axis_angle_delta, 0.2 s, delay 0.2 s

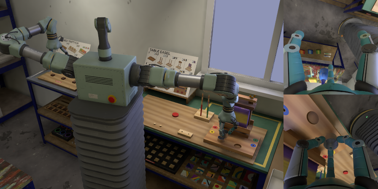R 225 -616 122, -1 0 -100, -10 99 0, 34, tips 0 -25 146, 23 13 146, -21 12 146. L 243 459 441, 0 0 -100, 48 -88 0, 142, tips 0 82 147, 71 -41 147, -71 -41 147. Base. Camera -1136 -600 1131, 81 29 -50, 32 -95 -3

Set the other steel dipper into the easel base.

right position: -0.7 -7.7 -3.9; rotation: -0.71 0.69 0.14 0.6; gripper: 1.9; thumb: 0.0 1.2 -0.5; index: -1.5 -0.9 -0.7; middle: 1.4 -0.9 -0.6
left position: 0.1 0.0 0.0
base: 0.0 0.0 0.0
